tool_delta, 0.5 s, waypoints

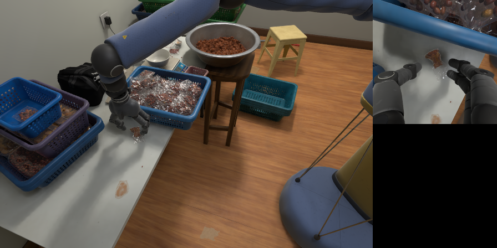R -240 672 588, 1 99 11, 99 0 -12, 62, tips 0 -43 177, 15 41 178, -15 41 178. Camera 726, -2 74 67, 100 3 0

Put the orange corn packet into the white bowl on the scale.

R507499532500498498491t500505500i500495500m500495500
